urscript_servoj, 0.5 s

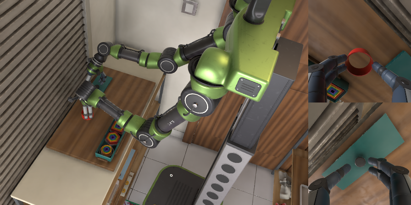R joints -8 38 51 31 -66 121, 711 -94 919, -1 -3 -100, -50 -86 3, 36, tips 0 -27 145, 12 26 146, -12 26 146. L joints -4 18 85 28 -75 136, 625 120 943, -1 1 -100, 67 -74 -1, 53, tips 0 35 145, 12 -35 146, -12 -35 147. Torso joints 721. Base. Camera 6 901 2162, 22 -62 -75, -89 -44 11
servoj([-0.1465, 0.6565, 0.8986, 0.5425, -1.1563, 2.1180]) # right
rq_move(182) # right
set_thumb([0.000, -0.027, 0.145]) # right
set_index([0.012, 0.026, 0.146]) # right
set_middle([-0.012, 0.026, 0.146]) # right
servoj([-0.0712, 0.3227, 1.4901, 0.4828, -1.3033, 2.3698]) # left
rq_move(149) # left
set_thumb([0.000, 0.035, 0.145]) # left
set_index([0.012, -0.035, 0.146]) # left
set_middle([-0.012, -0.035, 0.147]) # left
set_torso([0.721])
set_base([0.000, 0.000, 0.0000])

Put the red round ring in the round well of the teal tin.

servoj([-0.1461, 0.6581, 0.8951, 0.5431, -1.1549, 2.1166]) # right
set_thumb([0.000, -0.028, 0.145]) # right
set_index([0.012, 0.025, 0.146]) # right
set_middle([-0.012, 0.027, 0.146]) # right
servoj([0.0956, -0.0114, 1.9354, 0.4893, -1.4285, 2.3902]) # left
rq_move(179) # left
set_thumb([0.000, 0.027, 0.144]) # left
set_index([0.012, -0.028, 0.146]) # left
set_middle([-0.012, -0.027, 0.146]) # left
set_base([0.000, 0.000, 0.0003])
